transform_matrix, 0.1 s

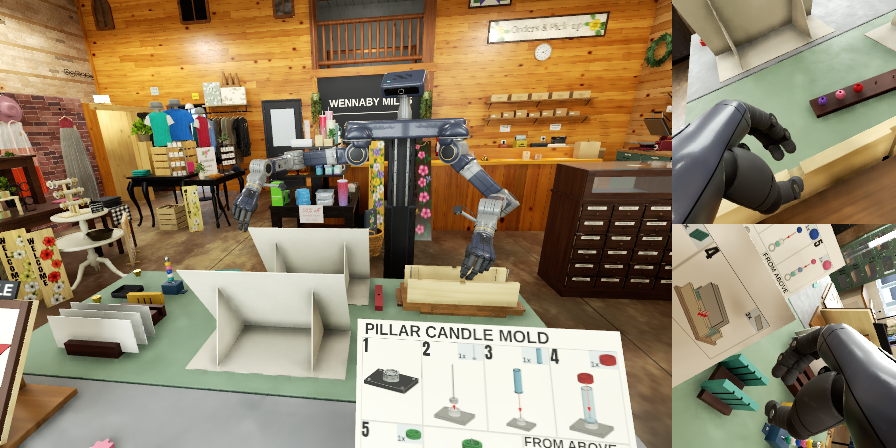R 482 -607 1098, 5 -34 -94, 99 14 0, 24, tips 15 27 124, 24 66 125, 7 66 125, -10 41 66, -21 40 59. L 582 162 981, 3 -36 -93, -100 6 -6, 24, tips 15 -27 124, 24 -66 125, 6 -67 125, -10 -41 64, -21 -39 59. Base. Camera 1533 -114 1446, -94 -13 -30, -13 99 -3
right matrix: -0.135 0.990 0.048 0.482 0.929 0.143 -0.342 -0.607 -0.345 -0.002 -0.938 1.098; gripper: 0.024; thumb: 0.015 0.027 0.124; index: 0.024 0.066 0.125; middle: 0.007 0.066 0.125; ring: -0.010 0.041 0.066; little: -0.021 0.040 0.059
left matrix: -0.074 -0.997 0.032 0.582 -0.931 0.057 -0.360 0.162 0.357 -0.056 -0.932 0.981; gripper: 0.024; thumb: 0.015 -0.027 0.124; index: 0.024 -0.066 0.125; middle: 0.006 -0.067 0.125; ring: -0.010 -0.041 0.064; little: -0.021 -0.039 0.059
base: 0.000 0.000 0.000

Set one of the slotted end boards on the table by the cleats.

right matrix: -0.132 0.990 0.050 0.499 0.929 0.141 -0.342 -0.627 -0.346 0.001 -0.938 1.050
left matrix: -0.104 -0.994 0.027 0.563 -0.947 0.091 -0.309 0.177 0.305 -0.058 -0.951 1.010; thumb: 0.014 -0.027 0.124; index: 0.024 -0.066 0.126; ring: -0.010 -0.041 0.066
